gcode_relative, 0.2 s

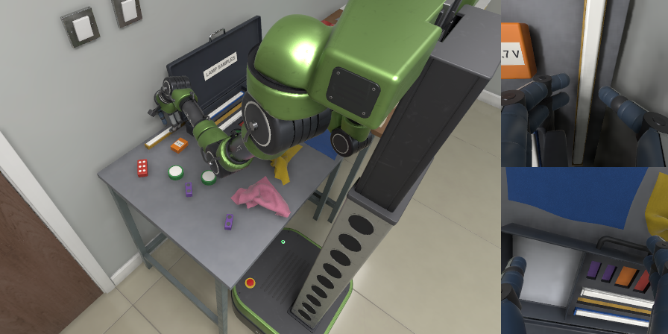R 362 -369 951, 0 0 -100, -34 94 0, 126, tips 0 -75 146, 12 74 147, -12 74 147. L 679 34 849, 5 0 -100, 100 -1 5, 31, tips 0 24 146, 12 -24 147, -12 -24 147. Base. Camera -123 614 1761, 36 -52 -77, -78 -62 5

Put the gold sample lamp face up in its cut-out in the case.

T1 G91 G1 X-0.4 Y0.0 Z0.1
T2 G91 G1 X1.4 Y-0.4 Z-9.2 A-0.2 B0.6 C-0.1 S31.0
